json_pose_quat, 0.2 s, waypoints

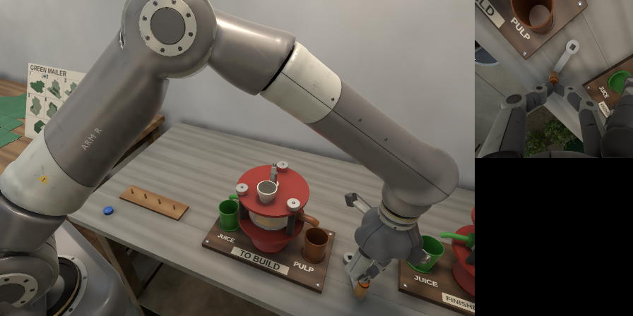R 509 -406 97, 0 0 -100, 90 -44 0, 0, tips 0 -12 176, 30 124 157, 0 9 178, -30 124 157. Base. Camera 96 -404 658, 60 51 -61, 63 -78 -3
{"arm": {"position": [0.509, -0.406, 0.097], "rotation": [0.001, -0.848, -0.530, 0.001], "gripper": 0.000, "thumb": [0.000, -0.012, 0.176], "index": [0.030, 0.124, 0.157], "middle": [0.000, 0.009, 0.178], "ring": [-0.030, 0.124, 0.157]}, "base": [0.000, 0.000, 0.000]}

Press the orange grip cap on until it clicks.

{"arm": {"position": [0.509, -0.406, 0.094], "rotation": [0.000, -0.848, -0.530, -0.002], "thumb": [0.000, 0.003, 0.169], "index": [0.030, 0.117, 0.163], "middle": [0.000, -0.014, 0.167], "ring": [-0.030, 0.118, 0.163]}}
